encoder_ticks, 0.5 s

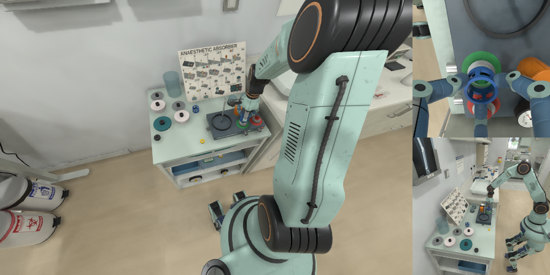R joints 22 23 108 4 40 14, 418 -175 103, 0 -2 -100, 79 -62 1, 36, tips 0 -26 146, 22 13 146, -23 13 146. Torso joints 249. Base. Head -20 59. Camera 38 187 681, 49 -18 -86, -34 -94 0
2293,2308,3276,2092,2509,2207,36,0,-26,146,22,13,146,-23,13,146,249,0,0,2048,1819,2717

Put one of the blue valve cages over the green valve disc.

2293,2326,3273,2092,2499,2207,21,0,-11,140,2,3,136,-4,2,136,249,0,0,2048,1819,2717
